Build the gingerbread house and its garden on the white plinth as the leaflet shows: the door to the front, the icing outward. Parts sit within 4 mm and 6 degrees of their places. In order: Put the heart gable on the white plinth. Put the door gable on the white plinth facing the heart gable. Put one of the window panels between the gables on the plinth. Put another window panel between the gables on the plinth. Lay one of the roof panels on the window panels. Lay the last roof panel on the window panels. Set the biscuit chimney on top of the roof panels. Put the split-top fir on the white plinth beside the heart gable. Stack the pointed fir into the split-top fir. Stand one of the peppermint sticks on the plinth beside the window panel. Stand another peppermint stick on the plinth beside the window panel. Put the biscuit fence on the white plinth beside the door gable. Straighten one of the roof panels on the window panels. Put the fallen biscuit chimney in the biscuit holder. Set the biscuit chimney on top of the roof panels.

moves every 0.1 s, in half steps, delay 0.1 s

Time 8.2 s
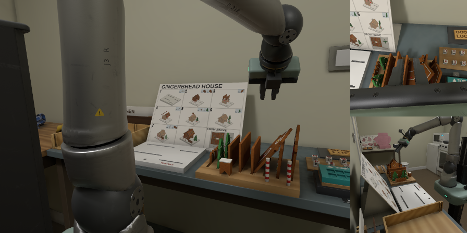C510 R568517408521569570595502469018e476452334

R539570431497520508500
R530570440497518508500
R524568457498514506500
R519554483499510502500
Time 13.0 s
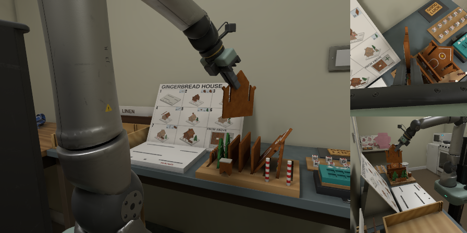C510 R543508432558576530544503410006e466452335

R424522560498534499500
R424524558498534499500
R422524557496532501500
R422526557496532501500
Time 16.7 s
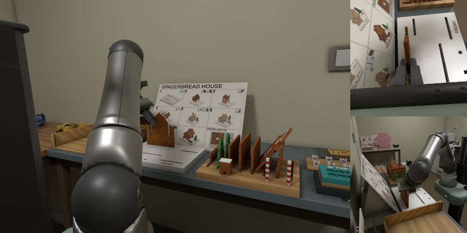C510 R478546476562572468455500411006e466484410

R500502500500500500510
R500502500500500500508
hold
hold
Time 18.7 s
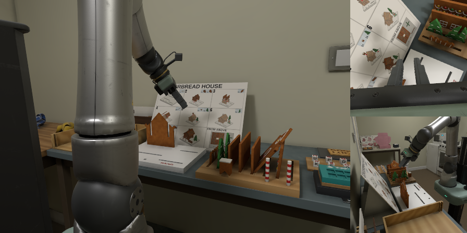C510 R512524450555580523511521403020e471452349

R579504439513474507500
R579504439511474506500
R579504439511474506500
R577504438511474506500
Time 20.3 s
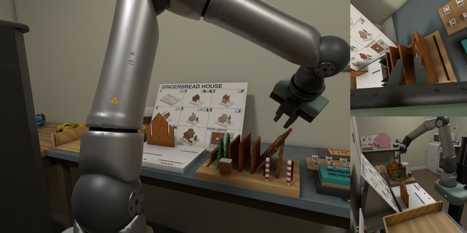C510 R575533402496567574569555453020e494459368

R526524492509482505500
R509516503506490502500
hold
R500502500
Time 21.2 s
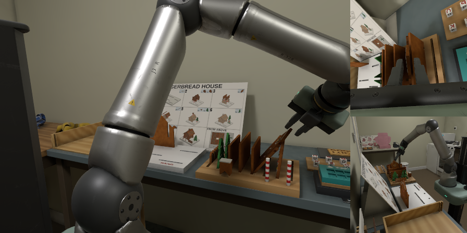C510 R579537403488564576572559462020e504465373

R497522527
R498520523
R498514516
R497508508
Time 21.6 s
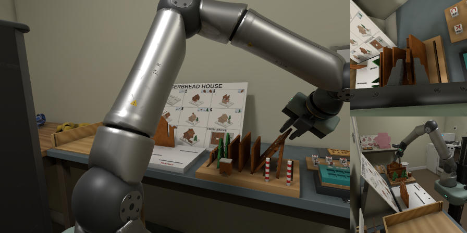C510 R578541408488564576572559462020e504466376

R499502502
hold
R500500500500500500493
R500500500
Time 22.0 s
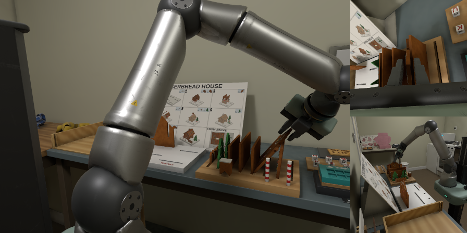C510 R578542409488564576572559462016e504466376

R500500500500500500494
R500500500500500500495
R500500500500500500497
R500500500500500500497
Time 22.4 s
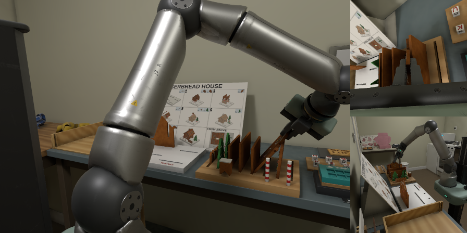C510 R578542409488564576572559462007e504466376

hold
hold
R505486498
R508470496
R511456493
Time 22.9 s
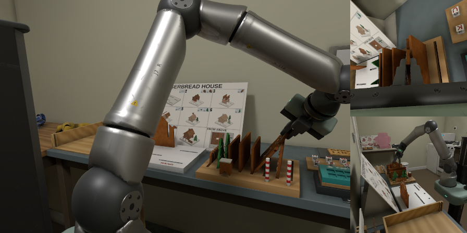C510 R578540408488564576572559462006e503465375

R513446492
R513434492500498500500
R508430494501494498500
R486434504503484492500
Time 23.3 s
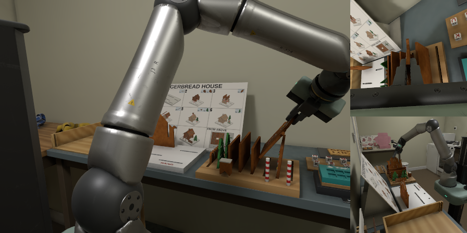C510 R581527407487564576572558463006e502463371

R463442515505472487500
R443452524503468484500
R431462528503466484500e453480477
R417472532506466483500e451478472
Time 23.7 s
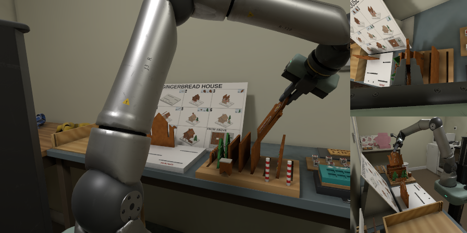C510 R572515410478564574584551480006e494459365

R413480537505466485500
R406486537503466484500
R404492538503466484500
R401496539505468485500
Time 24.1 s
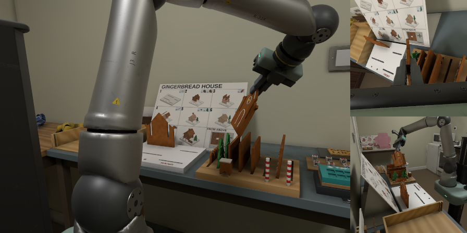C510 R551511419468565569592540505006e483454355

R401500541505468485500
R401504541503468484500
R403510540503468486500
R401512539503468486500
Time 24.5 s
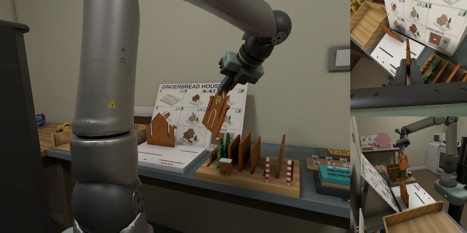C510 R529511428460567562591528529006e478452344

R403514540503470484500
R403518540505470485500
R404522538505468487500
R404526538503468486500
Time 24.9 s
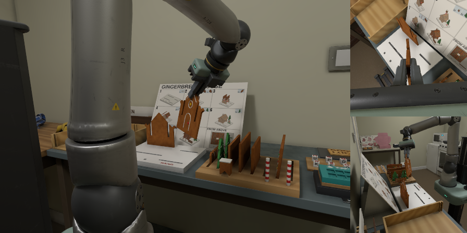C510 R507515437454571553584516552006e476452340

R406526539503468484500
R408530538503468484500
R411534534505468485500
R416536534505466485500
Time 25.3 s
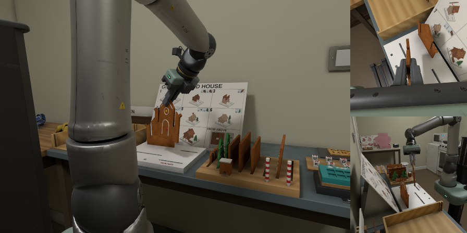C510 R483523446450576542567503574006e474452344

R424534530503466484500
R438534525503470486500
R454532518504474489500
R473528510503484492500
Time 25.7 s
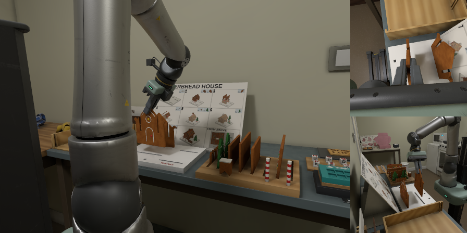C510 R470530451450580533550496586006e472452352

R488524504501494496500
R497514501501498498500
hold
hold
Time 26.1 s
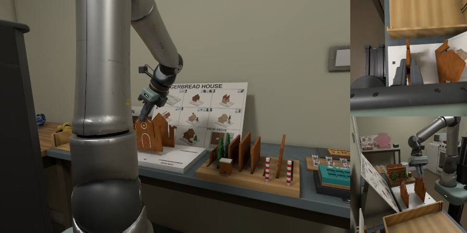C510 R467534452451581531545493589006e472453354

hold
hold
R498504499
R496510499
R496512499
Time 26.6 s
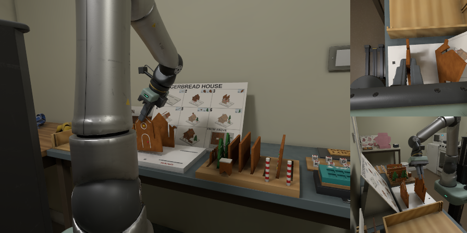C510 R467535452451581531545493589006e472453354

R498510499
R496508499
R494506500
R497504501497500503500
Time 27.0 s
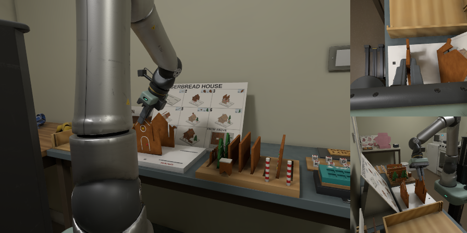C510 R466537452451581531545493589006e472453354

R502504505495500509500
R508506507494500511500
R509508505495500509500
R508508503498500506500
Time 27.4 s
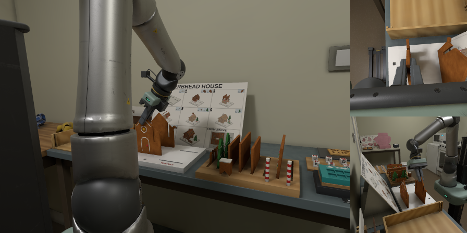C510 R468539453446579528545499589006e472454359

R506506502
R504504501499500502500
hold
hold
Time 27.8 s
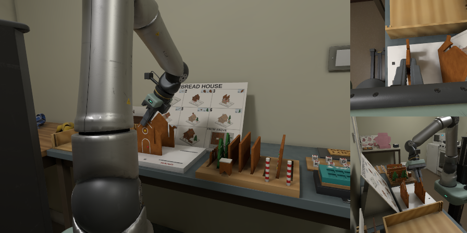C510 R468539453445578528545500589006e472454361

hold
R498502499500500500508
hold
R500500500
hold
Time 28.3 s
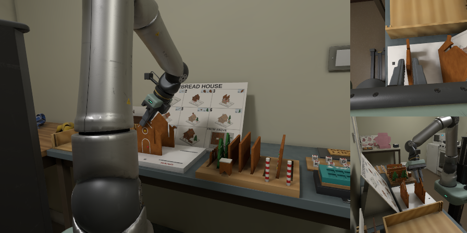C510 R468540453445578528545500589014e472454361

R504490499
R508474496
R513458494499502502500
R520446492
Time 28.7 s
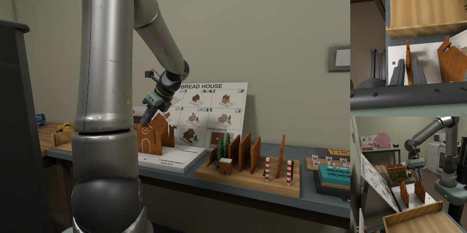C510 R470536453444578528546501589014e472454358

R527448490498510499500
R534462487496522499500
R544474484496530499506
R551484482494534498500
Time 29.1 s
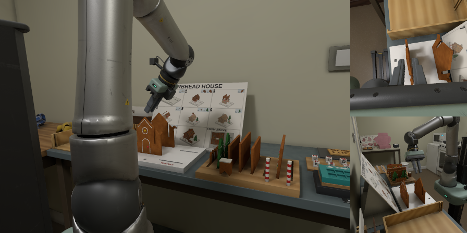C510 R476526450448579533556502583015e473452350

R555490481494536498500
R558496480494536498500
R561498477494536498500
R563502478494536498500
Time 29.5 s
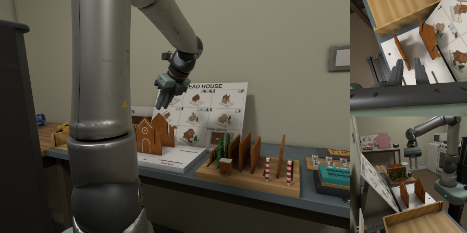C510 R489524446460581542577504564020e474452342

R566506477494536498500
R566506477494536498500e507502473
R566508475495536496500
R566510475495536496500
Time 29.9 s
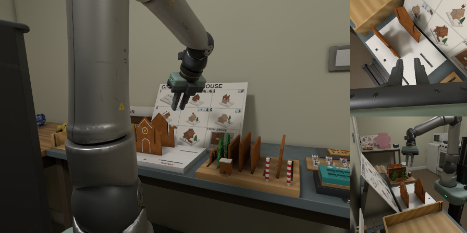C510 R504525441474583548591506540020e475452336

R568512475494536498500
R566514475494536498500
R566516475494536498500
R564516476494536498500
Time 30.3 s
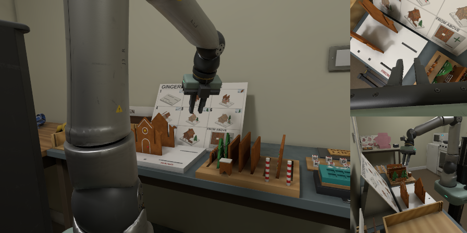C510 R519528435489586550599505513020e475452335

R563518478494536498500
R561520477495536496500
R559524478495536496500
R556526480494536498500
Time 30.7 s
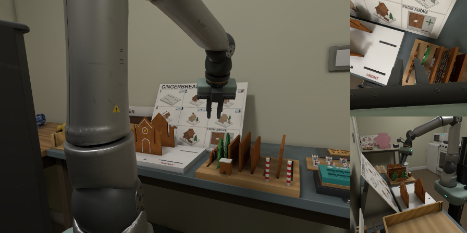C510 R533532430504588548599503485020e475452337

R553528483494536498500
R547532487494534498500
R535534491494528498500
R523532495496520499500
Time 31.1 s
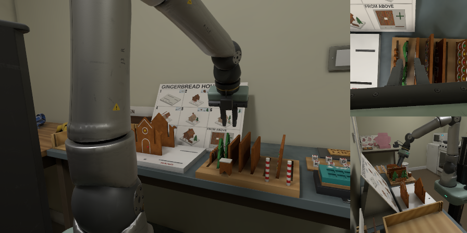C510 R544539426517590541591501459020e476452343

R511522500498510499500
hold
R500502500
hold
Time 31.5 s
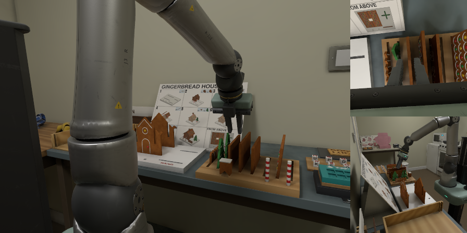C510 R546543426520590539588500453020e476452345

hold
R503512503
R506526508501500498500
R507536509
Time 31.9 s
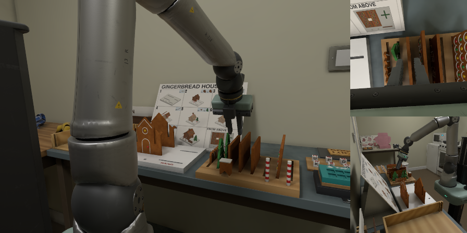C510 R547546427521590539588500453020e477452348

R506538508
R504534508
R502528505
R501516503
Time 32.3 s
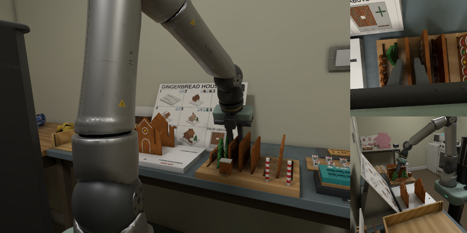C510 R548553429521590539588500453020e479453354

hold
hold
R500500500500500500493
R500500500
hold
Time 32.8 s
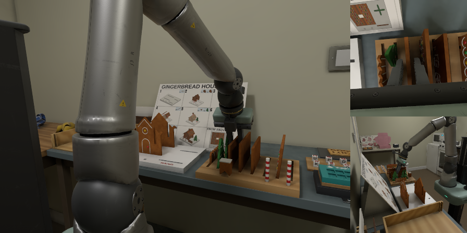C510 R548554429521590539588500453013e479453354

R500500500500500500495
hold
R500500500500500500497
hold
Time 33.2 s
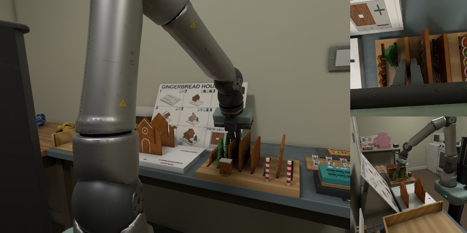C510 R548554429521590539588500453007e479453354

hold
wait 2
R500486500
R500470500
R500458500
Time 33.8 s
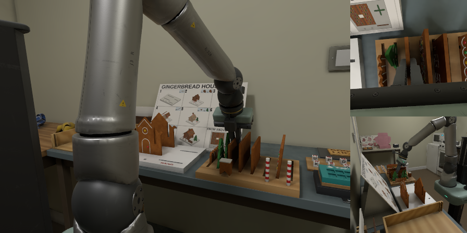C510 R548552429521590539588500453006e478453352

R500448500
R500436500
R500432500
R495434502
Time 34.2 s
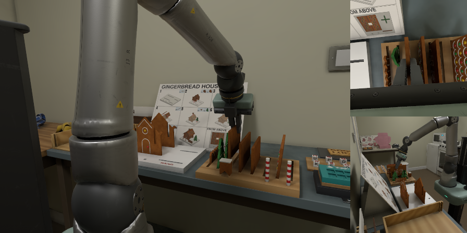C510 R548539429521590539588500453006e476452345

R487438506
R464442513
R440444521
R422450530
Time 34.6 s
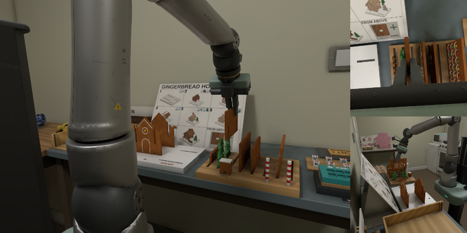C510 R542525431521590539588500453006e474452338

R416458534
R413466537
R413470541
R414472546500498500500
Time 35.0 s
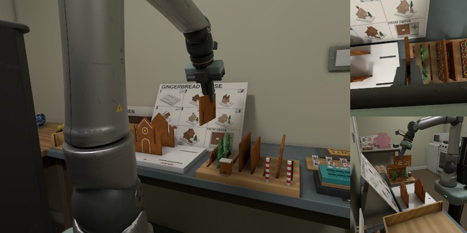C510 R523516438521590539588500453006e473452334

R414476546
R413480548
R415482548
R414484552
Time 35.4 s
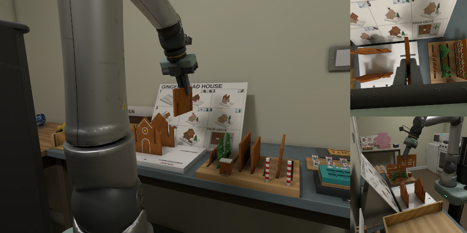C510 R503511449521590539588499453006e471452339

R415488555
R416496557499498502500
R420502559
R422514559502498501500
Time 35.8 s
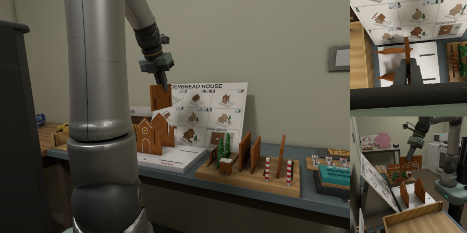C510 R482509463520590538589500454006e470452350

R429528558
R446542545
R464554530
R484548516
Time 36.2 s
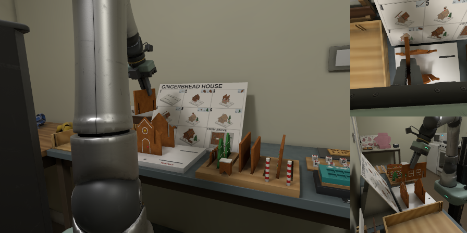C510 R470517472520590539589500454006e468454360

R496534505
R500516500
hold
R500502500
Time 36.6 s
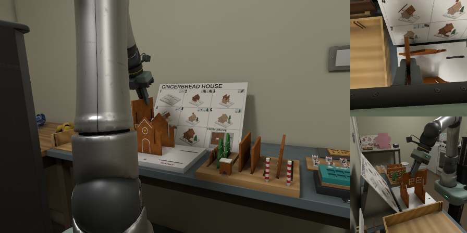C510 R469523473520590539589500454006e467455362

hold
hold
R498506499
R499514497
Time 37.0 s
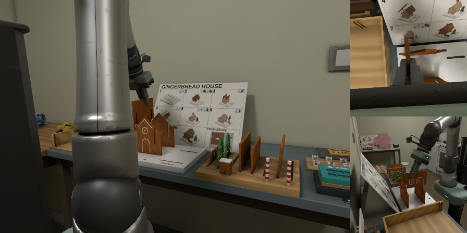C510 R469523473520590539589500454006e467455362

R498520499
R500524500
R500532500
R500534500
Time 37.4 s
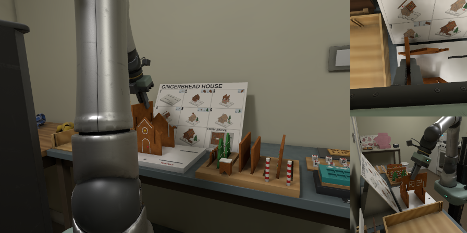C510 R469528473520590539589500455006e467455363

R500532500
R501528498
R500524500
R500522500
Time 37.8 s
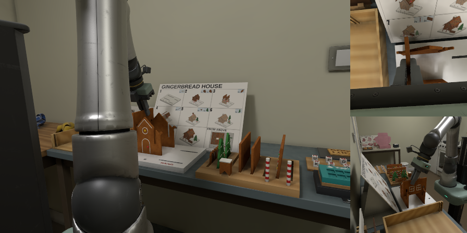C510 R469535473520590539589500455006e467455365

R500520500e492502506
R501518498
R498518499
R500518500
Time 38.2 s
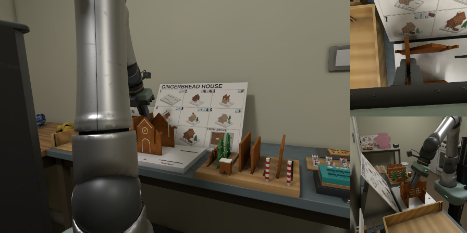C510 R469540473520590539589500455006e466456366

R500512500
hold
R500500500
hold
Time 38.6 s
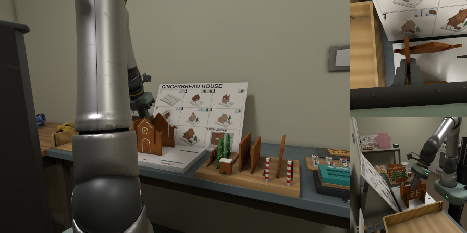C510 R469542473520590539589500455006e466456366

hold
R500508500
R500518500
R500524500
R500526500
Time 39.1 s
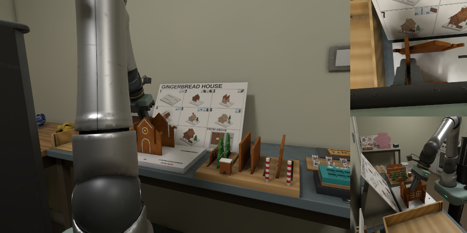C510 R469545473520590539589500454006e465456368

R500526500
R500524500
R500516500
R500508500
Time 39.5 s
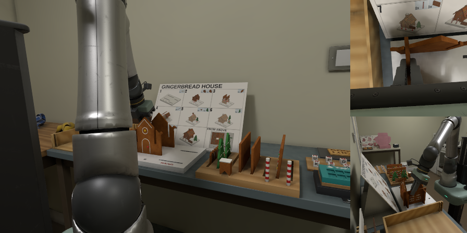C510 R469551473520590539589500454006e465457370

hold
hold
R500500500500500500514
hold
hold
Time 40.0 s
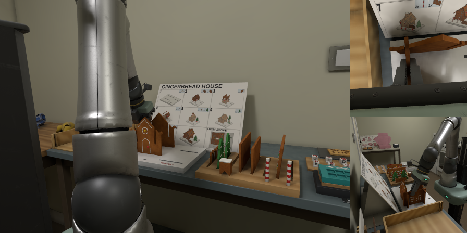C510 R469551473520590539589500455020e465457370

hold
R500498500
R500484500
R500466500
